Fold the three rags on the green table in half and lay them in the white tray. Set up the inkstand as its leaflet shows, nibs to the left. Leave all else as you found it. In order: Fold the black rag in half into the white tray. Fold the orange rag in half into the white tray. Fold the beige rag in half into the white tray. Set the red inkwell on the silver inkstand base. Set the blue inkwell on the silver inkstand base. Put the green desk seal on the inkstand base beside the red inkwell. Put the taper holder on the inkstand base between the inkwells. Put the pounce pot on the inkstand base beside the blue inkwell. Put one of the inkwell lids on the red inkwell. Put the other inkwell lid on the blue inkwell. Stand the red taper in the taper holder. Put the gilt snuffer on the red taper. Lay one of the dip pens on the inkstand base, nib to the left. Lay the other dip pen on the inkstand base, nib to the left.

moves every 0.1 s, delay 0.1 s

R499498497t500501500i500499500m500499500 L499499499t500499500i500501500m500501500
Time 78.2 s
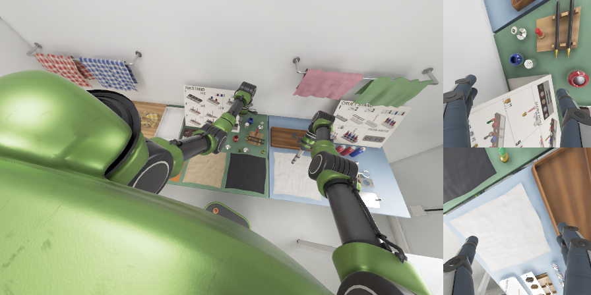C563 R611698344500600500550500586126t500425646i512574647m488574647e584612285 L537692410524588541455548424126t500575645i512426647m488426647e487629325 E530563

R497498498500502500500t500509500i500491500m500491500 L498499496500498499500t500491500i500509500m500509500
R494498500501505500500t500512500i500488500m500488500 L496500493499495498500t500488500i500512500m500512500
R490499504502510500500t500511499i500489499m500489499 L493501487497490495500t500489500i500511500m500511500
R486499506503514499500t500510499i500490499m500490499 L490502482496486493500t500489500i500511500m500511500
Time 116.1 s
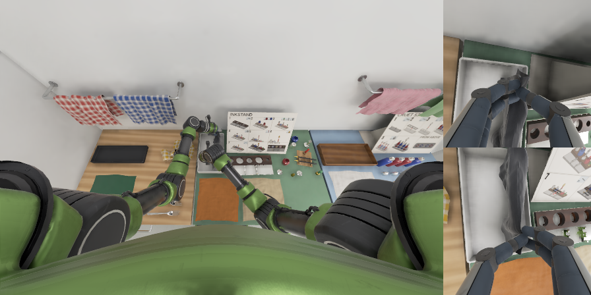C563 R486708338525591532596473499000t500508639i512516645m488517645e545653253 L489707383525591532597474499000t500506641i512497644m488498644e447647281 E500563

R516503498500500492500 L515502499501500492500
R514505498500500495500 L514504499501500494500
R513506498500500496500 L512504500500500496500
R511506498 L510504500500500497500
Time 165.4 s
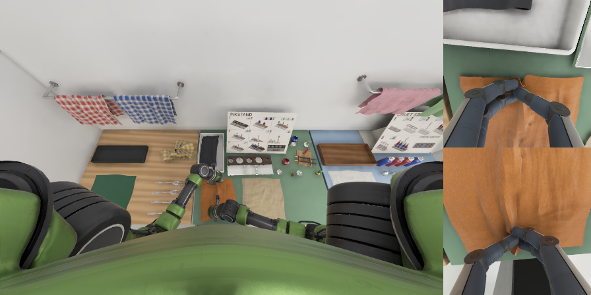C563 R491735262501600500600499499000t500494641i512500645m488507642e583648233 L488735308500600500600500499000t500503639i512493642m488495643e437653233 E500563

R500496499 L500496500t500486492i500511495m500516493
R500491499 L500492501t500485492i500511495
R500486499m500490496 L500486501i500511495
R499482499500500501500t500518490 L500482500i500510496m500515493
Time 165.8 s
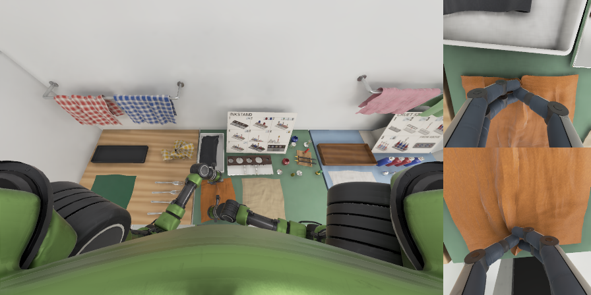C563 R491733262501600500600499499000t500495641i512500646m488507642e583648233 L488733308500600500600500499000t500502639i512496642m488497643e437653233 E500563

R500481499 L500480500t500485492m500516493
R500480499 L500480500i500511495m500515492
R500480499t500519489i500478487 L500480500m500516492
R499478500 L500478502t500485491
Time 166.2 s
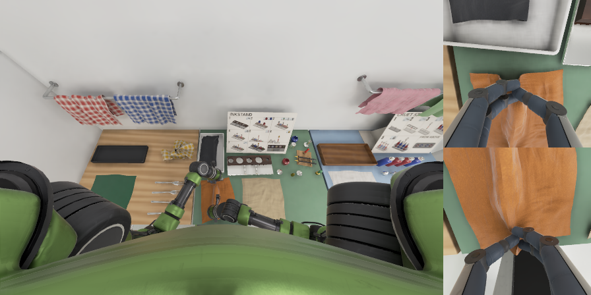C563 R491726262500600500600500499000t500495641i512500646m488508643e585647232 L488727309500600500600500499000t500501640i512496642m488498644e436653232 E500563

R498475502 L500474503i500512495
R498471504i500480488m500489495 L500471505m500517491
R498470506 L500470505t500484491
R498469506 L499469506i500512494
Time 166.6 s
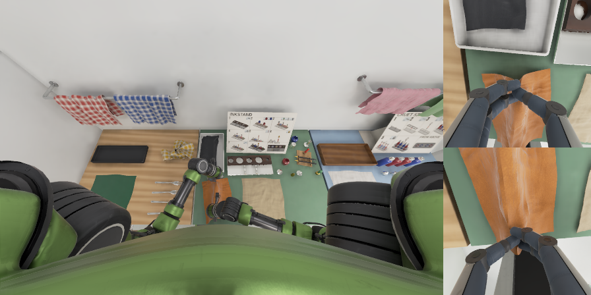C563 R490718262500600500600500499000t500496641i512498645m488507643e586647232 L488718310500600500600500499000t500501640i512497643m488499644e436653231 E500563

R498470506 L499469506
R498472505 L500472505t500483490
R499477504 L500477504m500518491
R499484502 L500485503i500513493m500518490
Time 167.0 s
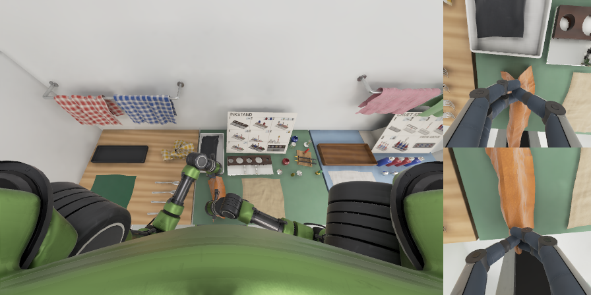C563 R489708265500600500600500499000t500496641i512498645m488507643e586647230 L488708312500600500600500499000t500500640i512497643m488498644e437653232 E500563

R499492501500500500500 L499492501
R499497500 L500497500t500483489
hold
hold
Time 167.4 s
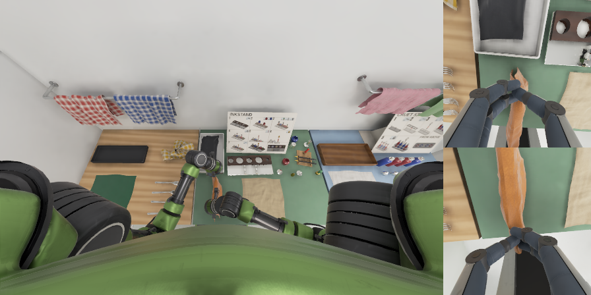C563 R489705265500600500600500499000t500496641i512498645m488507643e585647230 L488705313500600500600500499000t500500641i512497643m488499645e437653233 E500563

hold
hold
hold
hold
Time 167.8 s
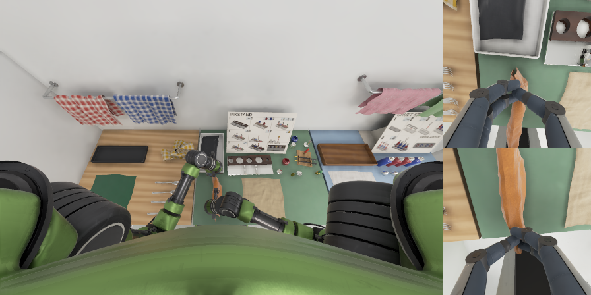C563 R489705265500600500600500499000t500496641i512498645m488507643e585647230 L488705313500600500600500499000t500500641i512497643m488499645e437653233 E500563

hold
hold
R498497505 L498497506
R497494513501500500500 L497494513501500499500
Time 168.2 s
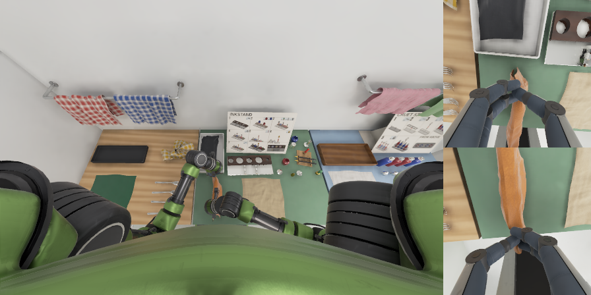C563 R489705265500600500600500499000t500496641i512498645m488507643e585647230 L488705313500600500600500499000t500500641i512497643m488499645e437653233 E500563

R494489523502500500500 L495489524503500499500
R492486531503500500500 L494486531504500500500
R491484535503500500500 L493484536505499500500
R490483538503500500500 L493483537505500500500
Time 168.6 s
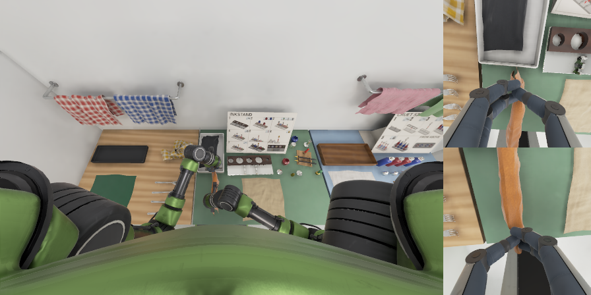C563 R487701273500600502600500499000t500496641i512498645m488507643e581648229 L486701321500600503600500499000t500500641i512497643m488499645e439654237 E500563

R488486539503500500500 L490486538505500500500
R485490540 L486490539504500500500
R481495541502500500500 L482494541504500500500
R478497542502500500500 L479497542504500500500
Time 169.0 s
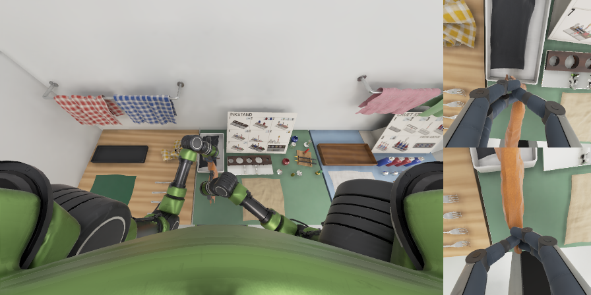C563 R483697287500600505600500499000t500496641i512498645m488507643e570651231 L483697334501600508600499499000t500500641i512497643m488499645e442654246 E500563

R477499543503500500500 L477499543504500501500
R477499542 L477500543504500501500
R477499542503500500500 L477499543504500501500
R477499542 L477499542504500500500
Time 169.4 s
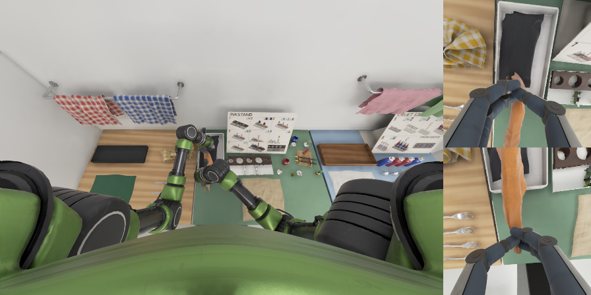C563 R476697302500600507600500499000t500496641i512498645m488507643e558654239 L475697349500599512600500499000t500500641i512497643m488499645e444653256 E500563

R477499542502500500500 L477499542
R477499543502500500500 L477499542503500500500
R477499543503500500500 L477499542504500500500m500518490
R477500542 L477499542504500500500
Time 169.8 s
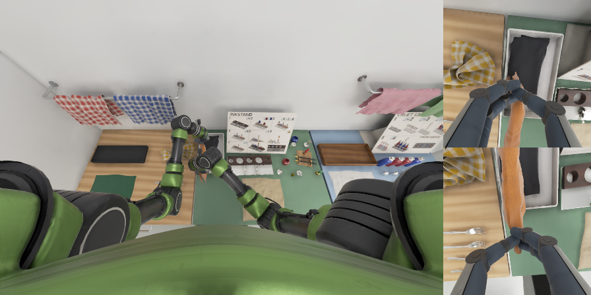C563 R468697317500600509600500499000t500496641i512498645m488507643e547654250 L467697364501599516600500499000t500500641i512497643m488499645e444651268 E500563

R477500540 L478500540504500500500
R477502536502500500500 L478501537
R477504531 L477504531503499501500
R477507525502500500500 L477507525
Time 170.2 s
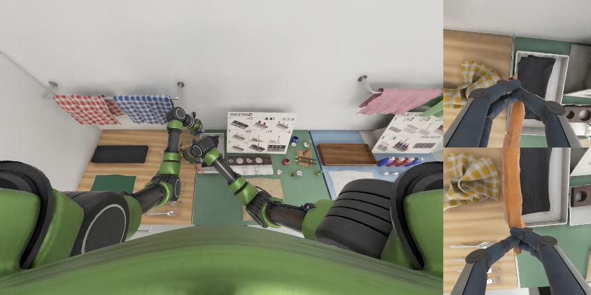C563 R460697330501599511600499499000t500496641i512498645m488507643e537651260 L460697378501598519600499499000t500500641i512497643m488499645e442647279 E500563

R480509520502500501500 L480510519502500501500
R484511514 L485511514502500501500
R491514508501500502500 L492513508
R497514503 L498514503501500502500
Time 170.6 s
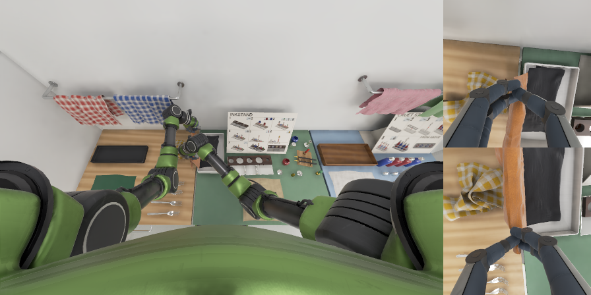C563 R453701337500599513600500499000t500496641i512498645m488507643e531648267 L453701385500598521600500499000t500500641i512497643m488499645e441644286 E500563

R502511499500500502500 L501510500
hold
R502501499
hold
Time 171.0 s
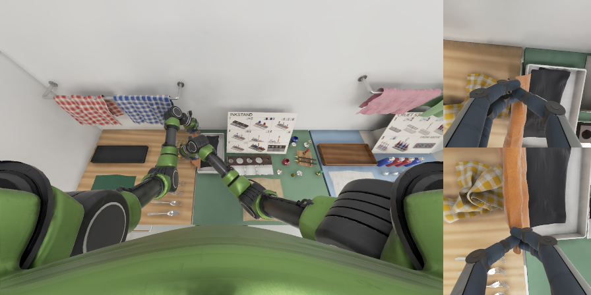C563 R453704338499599513600502499000t500496641i512498645m488507643e530648267 L452704385499598522600502499000t500500641i512497643m488499645e440644287 E500563

hold
hold
hold
L502499499
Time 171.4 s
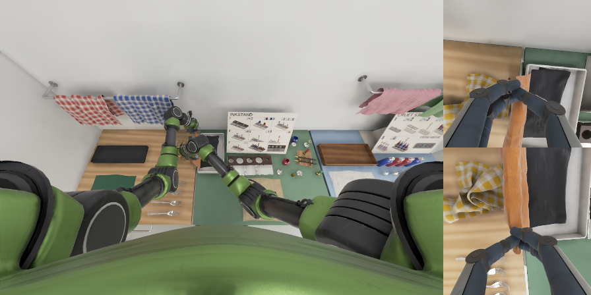C563 R453704338498599513600502499000t500496641i512498645m488507643e531648268 L453705385499598522600502499000t500500641i512497643m488499645e440644287 E500563

R502499498
hold
hold
R501499499
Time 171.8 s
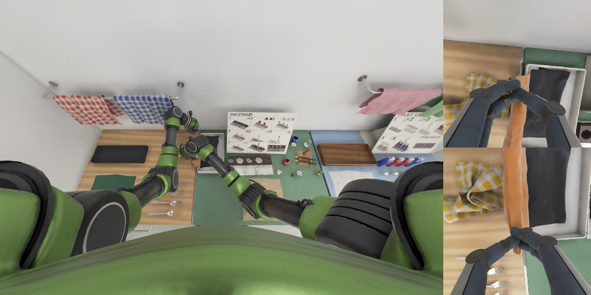C563 R453704338498599513600502499000t500496641i512498645m488507643e531648267 L453705385499598522600502499000t500500641i512497643m488499645e440644287 E500563

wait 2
R502505499500500501500 L502505499
R505510499 L504510499500500501500
R510512498500500502500 L509512499500500502500
R515509498500500502500 L514509499
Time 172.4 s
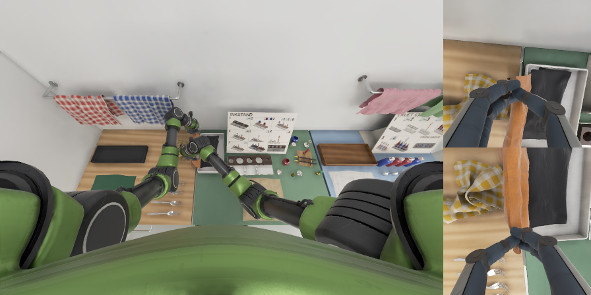C563 R454706338498599513600503499000t500496641i512498645m488507643e531648267 L453707385498598522600502499000t500500641i512497643m488499645e441644287 E500563

R518507499500500502500 L518507499500500502500
R519506499500500502500 L519506498500500502500
R520507499500500502500 L519506499501500502500
R519507499501500502500 L519506499501500502500
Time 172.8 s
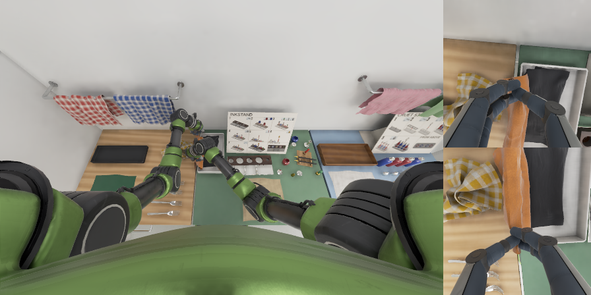C563 R459709338495599513600505499000t500496641i512498645m488507643e535650265 L459710385496598521600505499000t500500641i512497643m488499645e442644287 E500563

R519507499500500502500 L519506499500500502500
R519506499500500502500 L519506499500500502500
R519507498500500502500 L518507499500500502500
R518509499500500502500 L517508499500500502500
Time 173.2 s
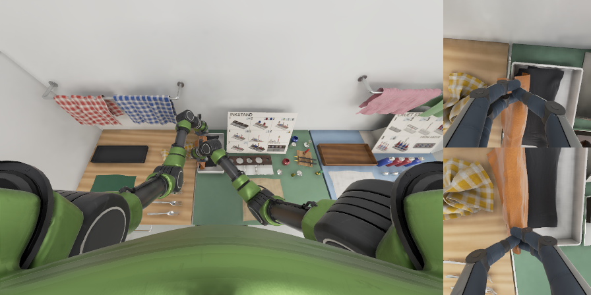C563 R465712338493599513600507499000t500496641i512498645m488507643e539651262 L465712385493597522600507499000t500500641i512497643m488499645e445644288 E500563

R517509499500500503500 L516509499500500503500
R516509499500500503500 L516509499501500503500
R516509498500500503500 L516509498501500503500
R516509499501500503500 L516509499501500503500
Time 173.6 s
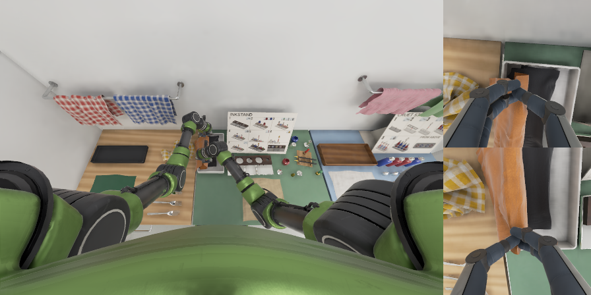C563 R471715338490599513599511499000t500496641i512498645m488507643e542652259 L470715385490597522599510499000t500500641i512497643m488499645e447643289 E500563

R516510498 L515509499500500503500
R515510499500500503500 L514509499500500503500
R514510499500500503500 L514509499500500502500
R513510499500500503500 L513509499500500502500
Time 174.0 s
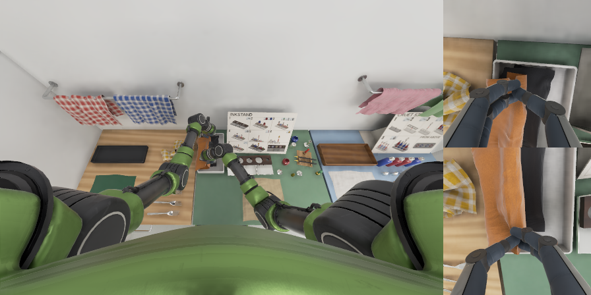C563 R476718338486598513599514499000t500496641i512498645m488507643e545653257 L475719385487597522599514499000t500500641i512497643m488499645e450642290 E500563

R513510499500500502500 L512510499500500502500
R512510499500500502500 L512509499500500503500
R512510499500500503500 L511509499500500503500
R511510499 L511509499500500503500
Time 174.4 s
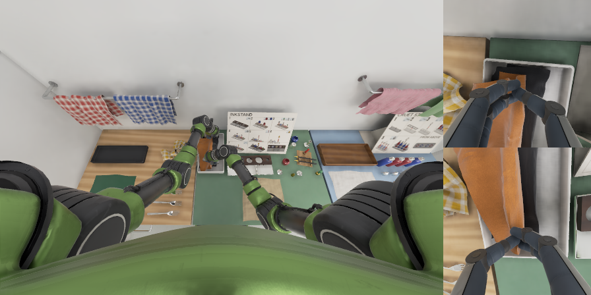C563 R480722338483598513599517499000t500496641i512498645m488507643e546653255 L479722385484596522599517499000t500500641i512497643m488499645e452641292 E500563

R510508499500500502500 L510508499
R508506499 L507506499
R505503498500500501500 L504503499501500501500
hold
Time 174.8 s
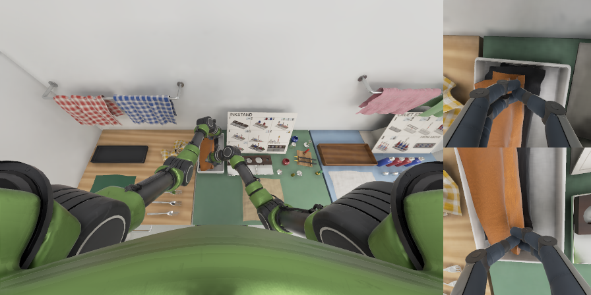C563 R483725338481597513598519499000t500496641i512498645m488507643e547653254 L482725385482596522598519499000t500500641i512497643m488499645e455639294 E500563

hold
hold
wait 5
R501501500 L501500499
R502502500 L503502500
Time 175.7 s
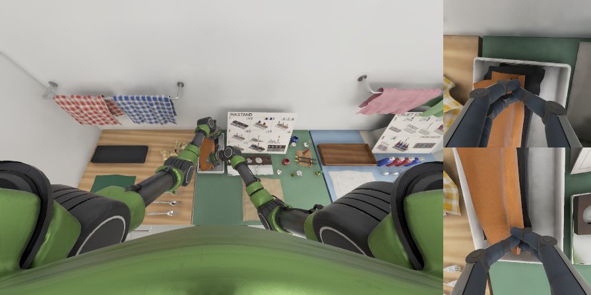C563 R484725337481597513598520499000t500496641i512498645m488507643e548653254 L482726385481596522598520499000t500500641i512497643m488499645e455639294 E500563

R504504500 L505503500
R505505500 L507504501
R506506501 L508505500
R507506501 L508505501
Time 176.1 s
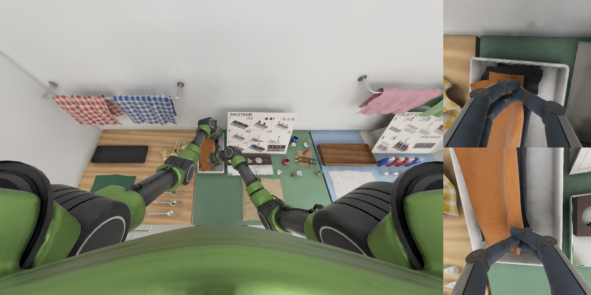C563 R485726338481597513598520499000t500496641i512497645m488507643e548653254 L484727385481596522598520499000t500500641i512497643m488499645e456638295 E500563

R507505501 L508506501
R507505500 L508506501
R505505500 L507504501
R504504500 L506503500
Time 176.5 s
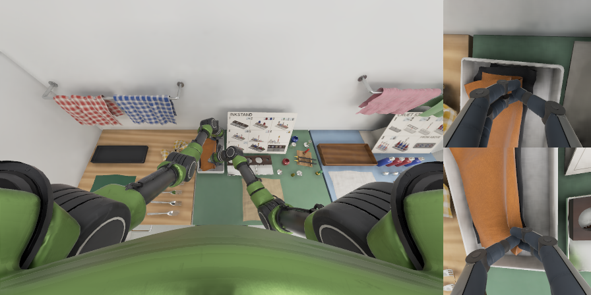C563 R487728339481597513598520499000t500496641i512497645m488507643e548653255 L487729386481596522598520499000t500500641i512497643m488499645e458636298 E500563

hold
hold
hold
hold
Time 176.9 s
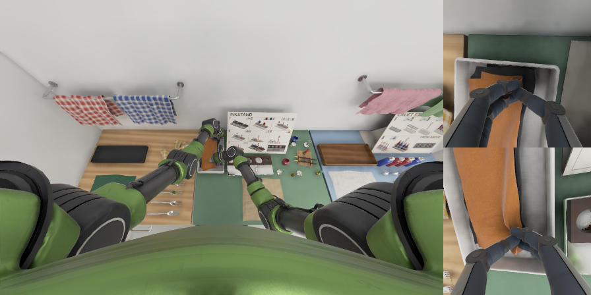C563 R488730339481597513598520499000t500496641i512497645m488507643e548653255 L488730386481596522598520499000t500500641i512497643m488499645e459634300 E500563

hold
hold
R500500499
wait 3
Rt500514492i500485491m500492496 Lt500486492i500510495m500514492
Rt500500499i500502498m500502500 Lt500502499i500497500m500499498
Rt500483504i500519501m500514503 Lt500520504i500482503m500483501
Rt500476505i500524502m500518504 Lt500527505i500480503m500476502
Rt500478504m500516503 Li500482503m500479503
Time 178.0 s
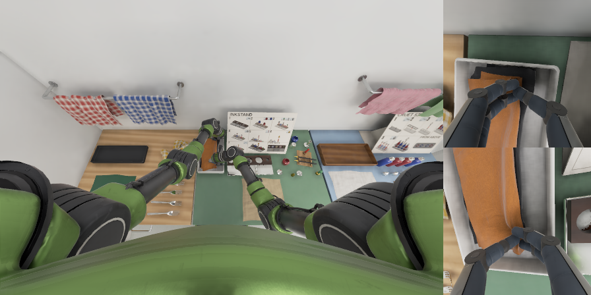C563 R488730339481597513598520499000t500493641i512502644m488511643e548653255 L488730386481596522598520499000t500505641i512492644m488495644e459634300 E500563

Rt500489501i500515501
Rm500503500
Rt500499500m500502500 Lt500501500m500498500
hold
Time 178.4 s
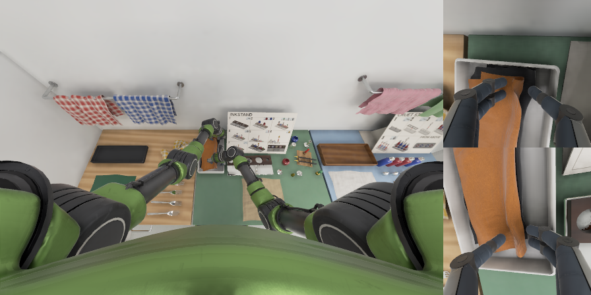C563 R488730339481597513598520499035t500472645i512524646m488526646e548653255 L488730386481596522598520499035t500527646i512475647m488475647e459634300 E500563

hold
R499496498 L499496498500500499500
R499493498500500499500 L499492498
R499487497500500498500 L498487497500500497500
R499484497500500497500 L498483497500500497500
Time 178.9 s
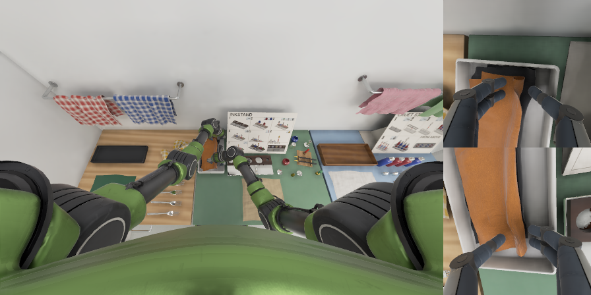C563 R488729338481597513598519499037t500472645i512526646m488527646e548653254 L488729386482596522598519499036t500527646i512474647m488474647e458635299 E500563

R499481497500500496500 L497481496500500496500
R499481497500500496500 L498480497500500496500
R500480497500500496500 L498481497500500496500
R500480496500500496500 L498480496500500496500
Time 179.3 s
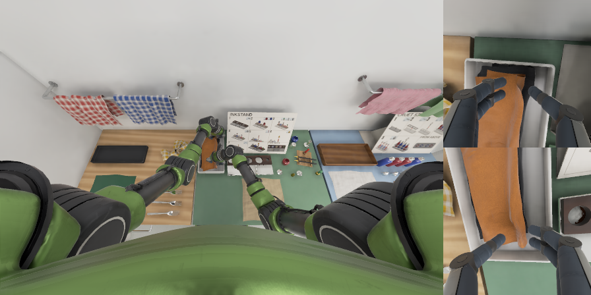C563 R488723338485598513599515499037t500472645i512526646m488527646e548654253 L487723386486596522599515499036t500527646i512474647m488474647e456639294 E500563

R500479490500500495500 L497479490500500496500
R501478484500500495500 L496477483500500495500
R502477479500500494500 L496477478500500495500
R502476477500500494500 L496477476500500494500
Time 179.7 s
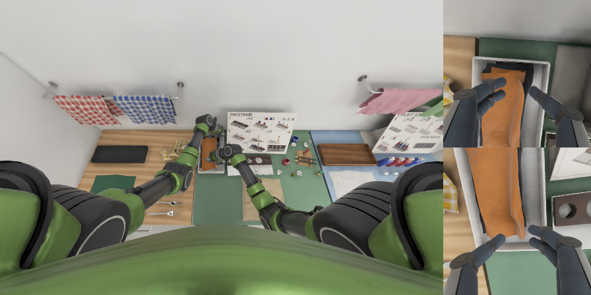C563 R488716335490599513599510499037t500472645i512526646m488527646e549654250 L487717383491597522600510499036t500527646i512474647m488474647e453642288 E500563

R502477477500500494500 L496477476500500494500
R502478478500500495500 L496478477499500495500
R502481481500500495500 L496481481500500496500
R502485485 L498485485500500497500
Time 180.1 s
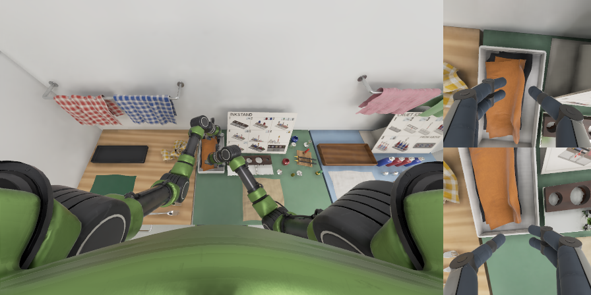C563 R489708328497599513600503499037t500472645i512526646m488527646e552654246 L485709376497597522600503499036t500527646i512474647m488474647e450647279 E500563

R501491491500500498500 L499491491500500498500
hold
L500498498
hold
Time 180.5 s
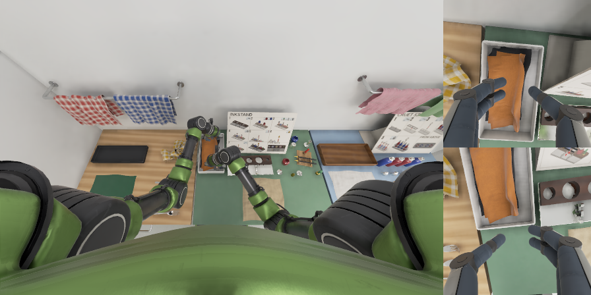C563 R489705324500599513600500499037t500472645i512526646m488527646e553654244 L485705372500598522600500499036t500527646i512474647m488474647e449649275 E500563

hold
R502499492499500500500t500495500i500505500m500505500 L502500492499500500500t500504500i500496500m500496500
R505500483498500500500t500489500i500511500m500511500 L504500484t500511500i500488500m500489500
R510500471497500500500 L508500472497500500500
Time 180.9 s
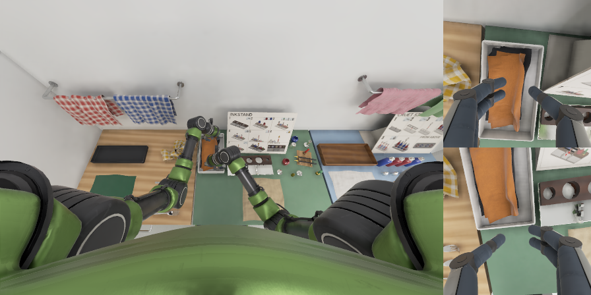C563 R489705324500599513600500499039t500471645i512527647m488528646e553654243 L485705371500598522600500499038t500528646i512473647m488473647e449649275 E500563

R513500463496500500500 L510500463496500500500t500507500
R516501457496500500500 L512500458496500500500
R516501456495500500500 L512500456496500500500
R516501456495500500500 L512501456496500500500m500499500
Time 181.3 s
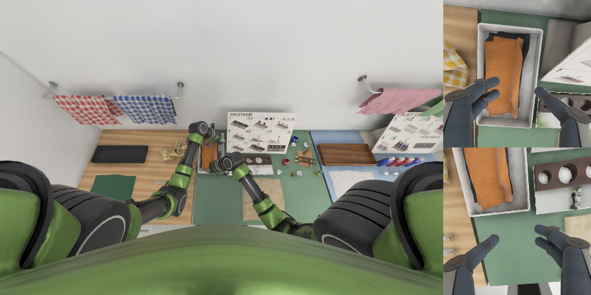C563 R493705313500600509600500499058t500462645i512537646m488537646e558654236 L488705361500598518600500499058t500538646i512463647m488463647e448651267 E500563

R515501457495500500500 L512501456495500500500
R515501457495500499500 L512501457495501500500
R516502457495500499500 L513501457495501500500
R520505461 L519504462496500499500
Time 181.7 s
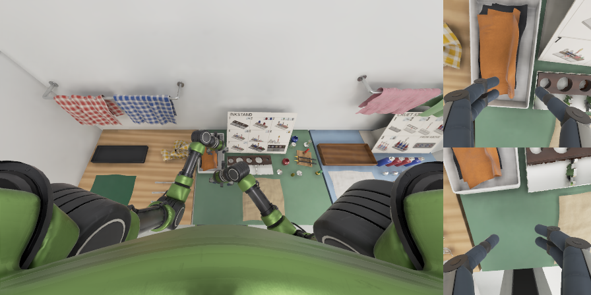C563 R498705298500600503600500498058t500461645i512537646m488537646e566651226 L492706346500599513600500499058t500538646i512463647m488463647e446653257 E500563

R525509466 L527508466496500499500
R529511471 L532512470
R530513473 L534513472497500500500
R530513474 L535513472497500500500
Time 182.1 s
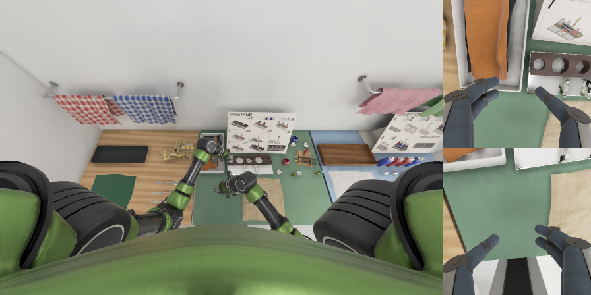C563 R506708286501600500600499499058t500461645i512537646m488537646e573647216 L500708334501600508600500499059t500538646i512463647m488463647e445654252 E500563

R530514473 L535513472
R530513473 L535513472498500500500
R530513473 L534513472498500500500
R530513473 L534512472497500499500
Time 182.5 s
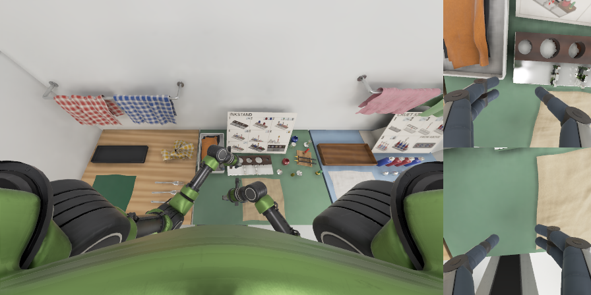C563 R516713277500600500600500499058t500461645i512537646m488537646e576641203 L512713324500600506600500499059t500538646i512463647m488463647e445654250 E500563

R530513473 L534512472497500499500
R530513473 L534513472497500499500
R529513474 L533513473
R524511478 L528511477498500499500
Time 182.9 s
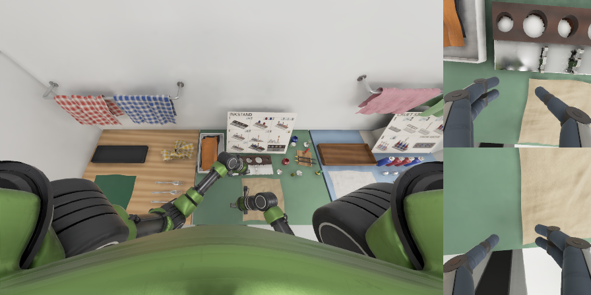C563 R527717269500600500600500499058t500461645i512537646m488537646e571635191 L523717315500600502600500499059t500538646i512463647m488463647e447654251 E500563

R518508483 L522508482
R510505489 L513504489
L505502495499500500500
hold
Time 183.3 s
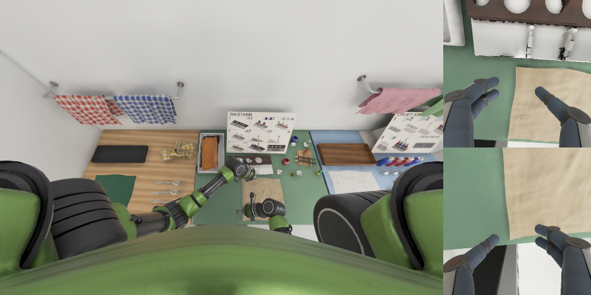C563 R534720262500600500600500499058t500461645i512537646m488537646e556631183 L532720308500600501600500499059t500538646i512463647m488463647e450654252 E500563

hold
hold
hold
hold
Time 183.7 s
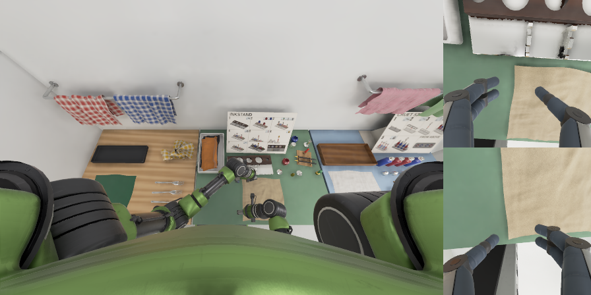C563 R534721262501600500600499499058t500461645i512537646m488537646e555630182 L532721308500600500600500499059t500538646i512463647m488463647e450654252 E500563

hold
R499500501 L499500500
hold
hold
hold
